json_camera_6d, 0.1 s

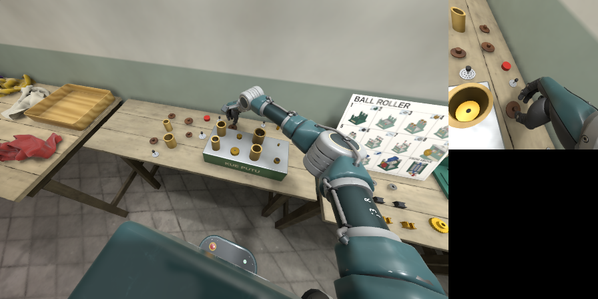R 41 -148 760, -1 57 82, -44 -74 51, 25, tips 15 27 124, 24 67 125, 7 67 125, -10 40 66, -22 39 59. Base. Camera 618, 0 -57 -82
{"arm": {"position": [0.041, -0.148, 0.760], "rotation": [-0.900, 0.354, -0.253, -0.435, -0.740, 0.513], "gripper": 0.025, "thumb": [0.015, 0.027, 0.124], "index": [0.024, 0.067, 0.125], "middle": [0.007, 0.067, 0.125], "ring": [-0.010, 0.040, 0.066], "little": [-0.022, 0.039, 0.059]}, "base": [0.000, 0.000, 0.000]}

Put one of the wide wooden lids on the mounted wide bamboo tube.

{"arm": {"position": [0.044, -0.142, 0.786], "rotation": [-0.903, 0.352, -0.247, -0.430, -0.745, 0.509], "gripper": 0.025, "thumb": [0.015, 0.027, 0.124], "index": [0.024, 0.067, 0.125], "middle": [0.006, 0.067, 0.125], "ring": [-0.010, 0.041, 0.065], "little": [-0.021, 0.039, 0.059]}, "base": [0.000, 0.000, 0.000]}
